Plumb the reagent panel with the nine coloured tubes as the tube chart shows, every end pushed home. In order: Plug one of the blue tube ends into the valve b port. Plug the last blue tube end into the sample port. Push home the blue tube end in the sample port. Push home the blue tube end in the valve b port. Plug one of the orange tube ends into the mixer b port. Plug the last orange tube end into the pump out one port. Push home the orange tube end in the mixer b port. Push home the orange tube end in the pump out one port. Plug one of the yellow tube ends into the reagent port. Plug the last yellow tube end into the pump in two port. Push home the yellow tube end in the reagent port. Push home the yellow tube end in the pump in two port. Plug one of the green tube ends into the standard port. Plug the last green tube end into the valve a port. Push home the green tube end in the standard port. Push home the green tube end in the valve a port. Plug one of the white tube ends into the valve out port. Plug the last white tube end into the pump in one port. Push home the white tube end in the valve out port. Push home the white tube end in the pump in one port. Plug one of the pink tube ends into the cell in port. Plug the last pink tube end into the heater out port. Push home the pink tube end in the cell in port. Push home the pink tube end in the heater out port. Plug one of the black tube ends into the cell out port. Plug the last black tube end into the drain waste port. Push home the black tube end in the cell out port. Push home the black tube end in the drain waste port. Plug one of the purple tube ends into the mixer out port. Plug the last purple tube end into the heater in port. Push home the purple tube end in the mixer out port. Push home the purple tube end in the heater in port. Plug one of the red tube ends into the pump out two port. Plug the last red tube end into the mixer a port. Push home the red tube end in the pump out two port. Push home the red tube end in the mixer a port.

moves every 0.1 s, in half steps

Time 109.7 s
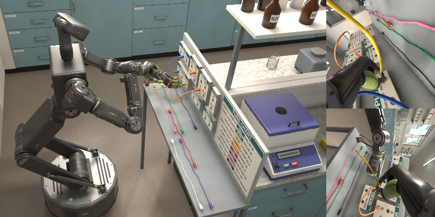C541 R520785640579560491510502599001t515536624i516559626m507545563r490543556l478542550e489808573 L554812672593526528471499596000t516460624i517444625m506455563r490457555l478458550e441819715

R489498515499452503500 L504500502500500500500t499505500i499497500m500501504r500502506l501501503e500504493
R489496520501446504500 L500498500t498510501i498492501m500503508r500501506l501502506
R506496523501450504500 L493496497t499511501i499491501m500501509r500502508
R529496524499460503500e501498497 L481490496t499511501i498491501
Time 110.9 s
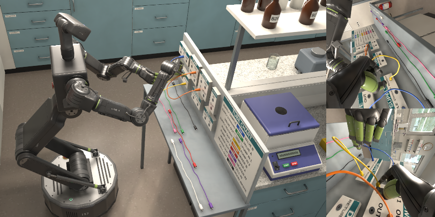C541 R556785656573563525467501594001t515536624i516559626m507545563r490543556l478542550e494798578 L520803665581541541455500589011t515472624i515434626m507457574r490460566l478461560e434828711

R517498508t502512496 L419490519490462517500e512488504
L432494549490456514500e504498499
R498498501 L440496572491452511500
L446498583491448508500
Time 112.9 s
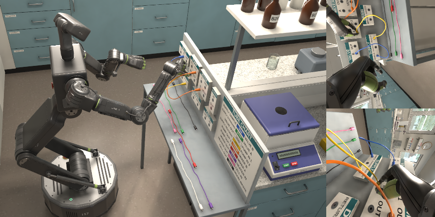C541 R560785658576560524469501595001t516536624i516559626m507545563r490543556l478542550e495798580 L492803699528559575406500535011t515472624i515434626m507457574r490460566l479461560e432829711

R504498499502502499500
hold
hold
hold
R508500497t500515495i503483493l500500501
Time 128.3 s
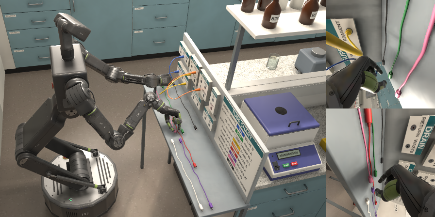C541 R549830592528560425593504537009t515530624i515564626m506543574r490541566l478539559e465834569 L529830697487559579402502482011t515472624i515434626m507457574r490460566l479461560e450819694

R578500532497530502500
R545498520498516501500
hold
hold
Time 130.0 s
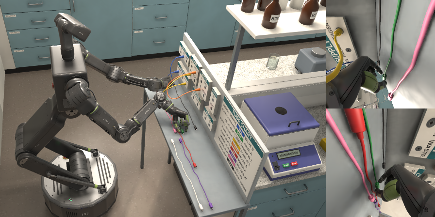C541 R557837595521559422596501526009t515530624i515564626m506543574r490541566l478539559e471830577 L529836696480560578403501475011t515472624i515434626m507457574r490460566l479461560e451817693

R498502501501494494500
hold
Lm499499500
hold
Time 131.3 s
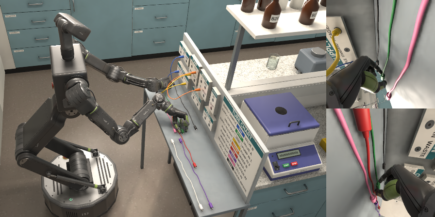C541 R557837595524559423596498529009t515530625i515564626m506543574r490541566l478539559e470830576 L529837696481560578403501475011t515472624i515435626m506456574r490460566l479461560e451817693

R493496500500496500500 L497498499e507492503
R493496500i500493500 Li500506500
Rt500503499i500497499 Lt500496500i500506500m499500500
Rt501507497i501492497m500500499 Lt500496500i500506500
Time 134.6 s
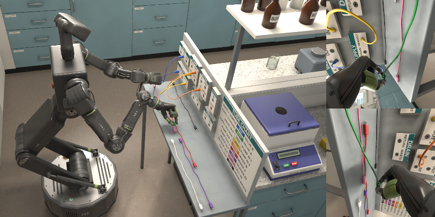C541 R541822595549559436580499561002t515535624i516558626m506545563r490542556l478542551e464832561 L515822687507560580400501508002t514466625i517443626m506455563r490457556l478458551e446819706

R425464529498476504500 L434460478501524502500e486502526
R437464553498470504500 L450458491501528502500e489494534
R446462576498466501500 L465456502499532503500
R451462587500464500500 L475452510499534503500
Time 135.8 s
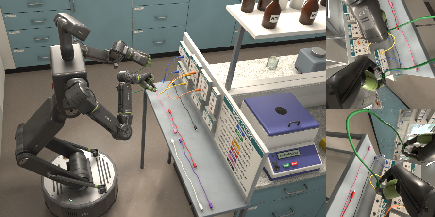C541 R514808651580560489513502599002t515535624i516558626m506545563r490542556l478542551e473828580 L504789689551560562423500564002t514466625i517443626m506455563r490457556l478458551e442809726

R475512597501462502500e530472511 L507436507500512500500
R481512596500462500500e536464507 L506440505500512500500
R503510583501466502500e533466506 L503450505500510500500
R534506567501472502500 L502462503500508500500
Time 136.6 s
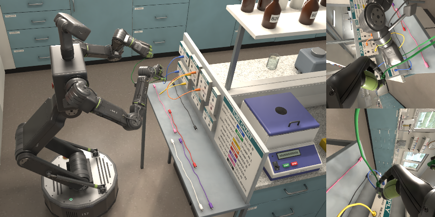C541 R532811680576562519474502597002t515535624i516558626m506545563r490542556l478542551e485814585 L506776691556560557429499571002t514466625i517443626m506455563r490457556l478458551e447800727

R596496524503492501500
R582496521502494499500
R562496516
R541496511
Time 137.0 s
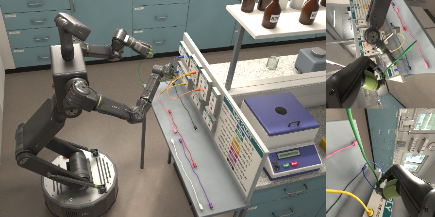C541 R548811685575562522471502596002t515535624i516558626m506545563r490542556l478542551e490806590 L506776691556560557429500570002t514466625i517443626m506455563r490457556l478458551e447800727

R519496504
R504498499
hold
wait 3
R499500496 L499498496
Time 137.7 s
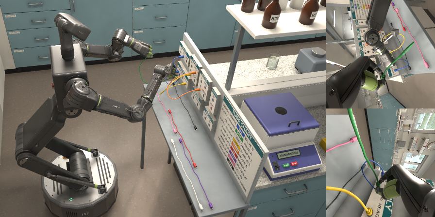C541 R549811685576562522471502596002t515535624i516558626m506545563r490542556l478542551e490805591 L506776691556560557429500570002t514466625i517443626m506455563r490457556l478458551e447800727

hold
R499498496
hold
L497498499
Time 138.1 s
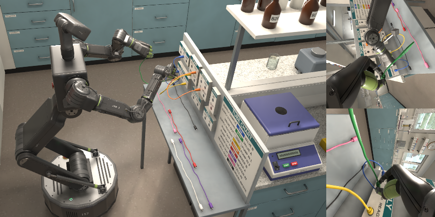C541 R549811685576562522471502596002t515535624i516558626m506545563r490542556l478542551e490805590 L506776690556560557429500570002t514466625i517443626m506455563r490457556l478458551e447800727

R500498500
R506498501502506499500
R508500502502510496500
R508500502
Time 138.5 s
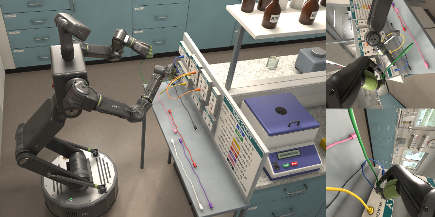C541 R551812685577560519475502597002t515535624i516558626m506545563r490542556l478542551e490805591 L506776691556560557429500570002t514466625i517443626m506455563r490457556l478458551e447800727

R507498500502502499500
R507496500502498499500
R506498498502494499500
R503498498
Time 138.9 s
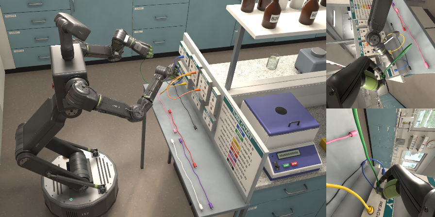C541 R553812686577560521473501596002t515535624i516559626m506545563r490542556l478542551e490805592 L506776691556560557429500570002t514466625i517443626m506455563r490457556l478458551e447800727

hold
hold
hold
hold
hold
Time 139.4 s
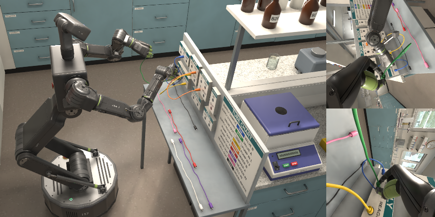C541 R553812686577560522472501596002t515535624i516559626m506545563r490542556l478542551e490805591 L506776691556560557429500570002t514466625i517443626m506455563r490457556l478458551e447800727

R507496495500496500500t502517494i503483493r500501500
R509496496500494500500t503528488i505473487m500500501r500500501l501499501
R511496495500494500500t504535483i507466482
R514498495t504536482i507466481
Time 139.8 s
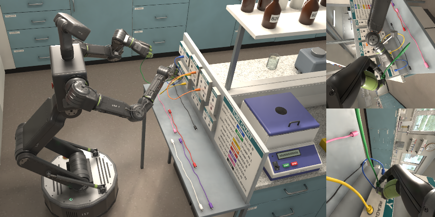C541 R553812686576560525468501595001t516536624i516558625m506545564r490542557l478541552e490804591 L506776691556560557429500570002t514466625i517443626m506455563r490457556l478458551e447800727

R514500495499498498500m500500499r500501499l500500499
R515500494499498498500
hold
hold
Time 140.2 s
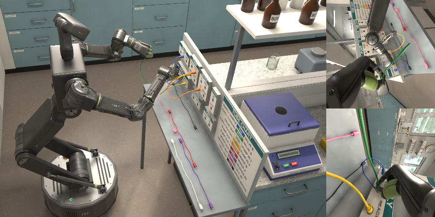C541 R554812686575560526467501594000t516536624i516558625m507545563r490543556l478541551e491803591 L506776691556560557429500570002t514466625i517443626m506455563r490457556l478458551e447800727

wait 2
R507498495500500500500t503532485i506469484m500500501r500500501l500500501
R501498497t501517493i503482492m500500502r500498503l501499503
R498498497t500500499i500499499m500500506r500499505l501498507
R497498495502500496500t499494500i499506500m500499506r500498505l500498504
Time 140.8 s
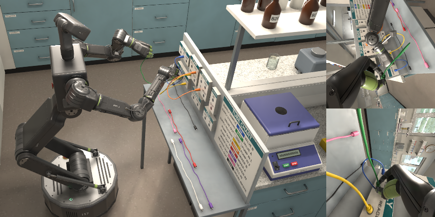C541 R554812686575561526466501594001t515535624i516559625m507545565r490542559l479540554e491803591 L506777691556560557429499570002t514466625i517443626m506455563r490457556l478458551e447800727

R488500493504502485500t500493500i499506500m500499505r500499504l500499503
R478502493509504474500t500493501i499505500m500500503r500500502l500500502
R471504493512506468500t500497501m500500502r500500502
R472504490511506466500i499500500m500500502r500500502
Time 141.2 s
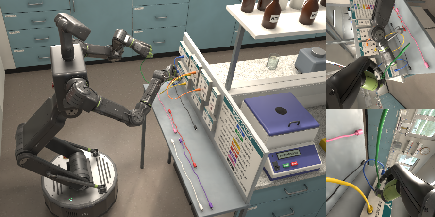C541 R551812685583549527468501595011t515529624i515565625m507544570r490541563l478539557e487811586 L506776691556560557429500571002t514466625i517443626m506455563r490457556l478458551e447800727

R473504492512504468500t500501500i500499500m500500502r500500502l501500502 L499498498
R477504494510504472500m500500502r500500502
R487502495505504482500
R493498497503502493500t500501500m499500502r500499501
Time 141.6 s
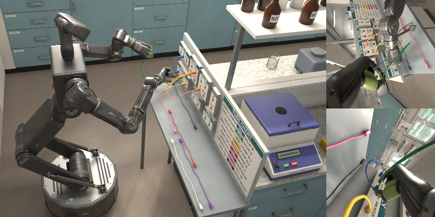C541 R546812683593527527472501596010t515529625i515564625m507544573r490541565l479539559e481820583 L506776691556560557429500570002t514466625i517443626m506455563r490457556l478458551e447800727

hold
hold
R504498499t499505500i500496500
R510498500499500498500
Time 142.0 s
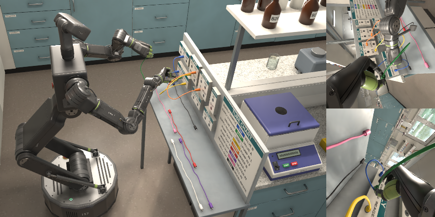C541 R547812683593526527472501596008t515531625i515564625m506544574r490540566l479539559e480820583 L506776691556560557429500570002t514466625i517443626m506455563r490457556l478458551e447800727

Rt499505500i500495500
Rt500504500i500495500
Rt501504499i501496499m500499500
R499498498t500502500i500498500
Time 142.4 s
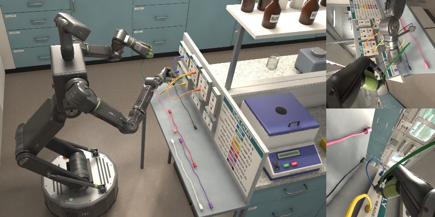C541 R548812684593526527472502596000t515536625i516558626m506544574r490540566l479539559e481820584 L506776691556560557429500570002t514466625i517443626m506455563r490457556l478458551e447800727

R502498503
R506498505t500502499i500498499
R511500505t500508498i501493498m500500498r500501498l500500498
R513500501m500500497r500500497
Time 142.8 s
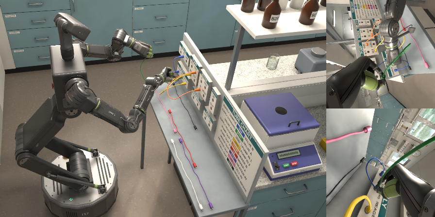C541 R548813685593526527472502596000t515537624i516556625m506543574r490540565l479539559e481819585 L506776690556560557429500570002t514466625i517443626m506455563r490457556l478458551e447800727

R513500498t500508498l500500497
Rm500500497r500500497
Ri501494498m500500497r500500497l501501498
Rt500506498i501495498m500500497l501501498
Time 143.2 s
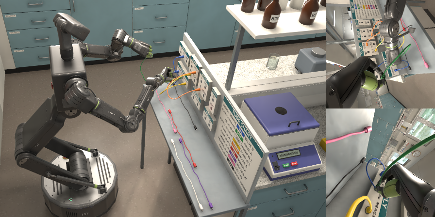C541 R548813685593526527472501596000t516538624i516556625m506544570r490540562l479540556e482819585 L506776690556560557429500570002t514466625i517443626m506455563r490457556l478458551e447800727

Rt500504499i501496499m500500497r500501498l500501498
Rt499503499i500497499
Rt499505499i500496499m500500499r500501500
Rt499504499
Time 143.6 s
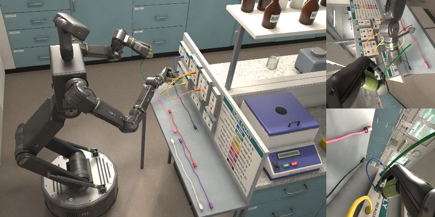C541 R549813685593526527472501596000t516537624i516556625m506544568r490541560l478541554e482819585 L506776690556560557429500570002t514466625i517443626m506455563r490457556l478458551e447800727

R513496498
R516496499i500497500l501500501
R521498498t499503499i500498500m500500501
R525500497m500500502r500500501l500499501
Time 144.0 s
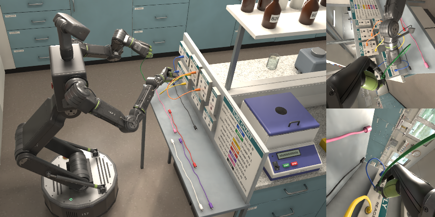C541 R549813685593526527471501596000t516538624i516556626m506544568r490541560l479541555e482819585 L505776690556560557429500570002t514466625i517443626m506455563r490457556l478458551e447800727

R528500498r500500502l500499501
R529500497t499502500i500499500m500500502l500499502
Rm500500502r500499502
Rm500500502
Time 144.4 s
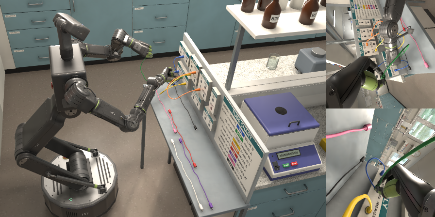C541 R550813685593526527471501596000t516537625i516556626m506544570r490541563l479539557e483818585 L505776690556560557429500570002t514466625i517443626m506455563r490457556l478458551e447800727

Rl500500501
R522502497m500500501r500500501
Rm500500501
R518500498t499501500i500500499l501500501 L502500499498512501500
R511500498t499496500i500504500m500500502r500500501 L498500501498526501500
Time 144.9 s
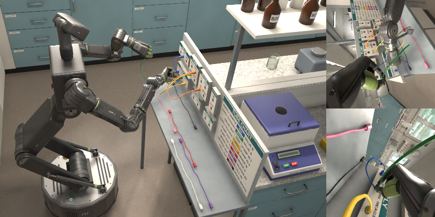C541 R550812685593526527471501596000t516537625i516557626m506544572r490540564l479539558e482818585 L505776690558560555431500573002t514466625i517443626m506455563r490457556l478458551e446801728

R506500498t499492500i499508500m500500502r500500502l500500502 L495498503498540504500
R502498499500500500500t499491500i499508500 L495496503498550504500
R491494497t499492500i499508500m500500501 L510496508498546504500
R477490491t500496500i500503500 L532494512497534502500
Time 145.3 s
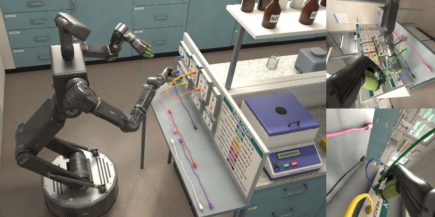C541 R550813685593526527472501596010t515529625i515564625m506544574r490540566l478539559e482818585 L507776691570563533458499591002t514466625i517443626m506455563r490457556l478458551e440803733

R460480481t500499500i500501500 L560494517498520501500
R448470473 L584494523
R431468467501504504500e478526489 L596496526
R419468463498510511500 L601496528
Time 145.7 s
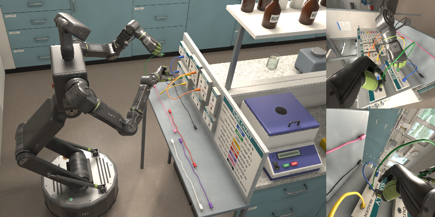C541 R541808681593526527472501596012t515528625i516566625m506544574r490540566l478539560e479822581 L521776695573564526466500594002t514466625i517443626m506455563r490457556l478458551e444800732

R406470462497518517500e485516503 L594498528
R397476464496524522500e505494504 L582496524
R406484455496526522500e507490507 L564496519
R427488443498528521500e513486501 L544496511
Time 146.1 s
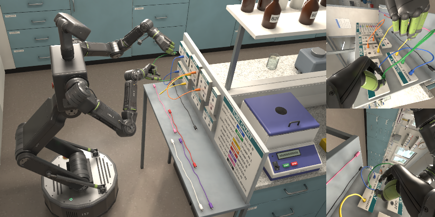C541 R519803671591540512487500599011t515528625i516565625m506544574r490540566l478539560e478823581 L541776701572564526466500594002t514466625i517443626m506455563r490457556l478458551e450794728

R457492423498530518500e512488482 L524498503
R489496403499532513500e504496463 L507498500
R510498391501532509500
R516500389503532508500
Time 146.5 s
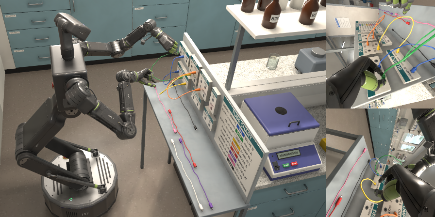C541 R514803652587549492509500600011t515528625i516565625m506544574r490540566l478539560e478823574 L545776702573564526466499594002t514466625i517443626m506455563r490457556l478458551e451793726

R520500387502532506500 L498498497499500498500
R521502386500534507500
R521500389500532507500
R519500390500532507500
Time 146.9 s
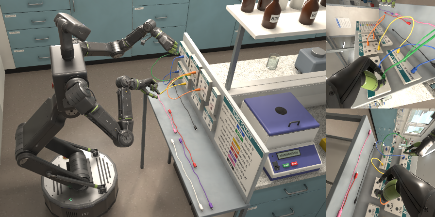C541 R519803627580554473532499595011t515528625i516565625m506544574r490540566l478539560e476823561 L545776702573563526466500594002t514466625i517443626m506455563r490457556l478458551e451793726

R520500387503532508500
R520500387503532508500
R518500398502530506500
R516500417501524504500
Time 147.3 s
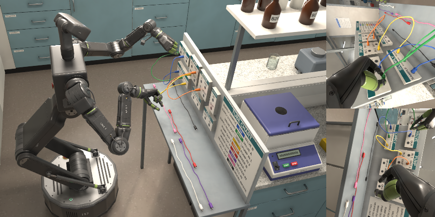C541 R522804603569558458553499585011t515528625i516565625m506544574r490540566l478539560e471821546 L545776702573563526466500594002t514466625i517443626m506455563r490457556l478458551e451793726

R510498447499516503500
R502498479
hold
hold
